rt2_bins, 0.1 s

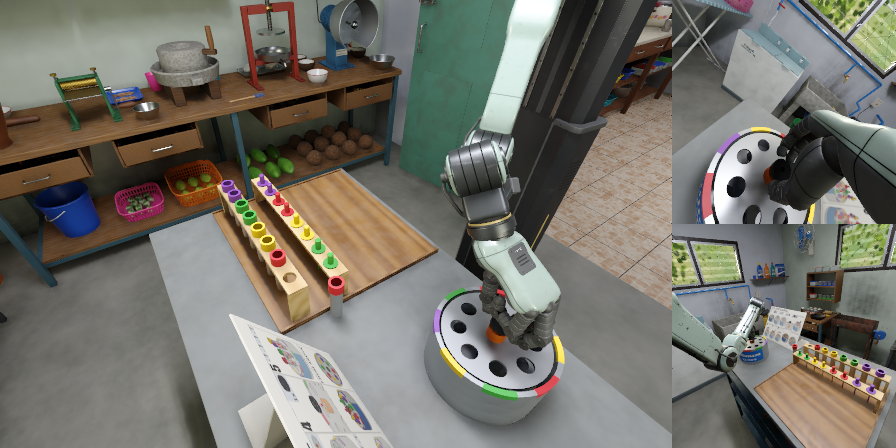R 451 422 163, 0 0 -100, -12 99 0, 40, tips 20 26 148, 30 85 150, 8 85 149, -13 48 79. Camera 840 594 648, -32 -69 -65, -90 43 0

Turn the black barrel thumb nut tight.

0 128 128 128 128 128 155 167 128 128 128 128 128 128 128 128 128 128 128 128
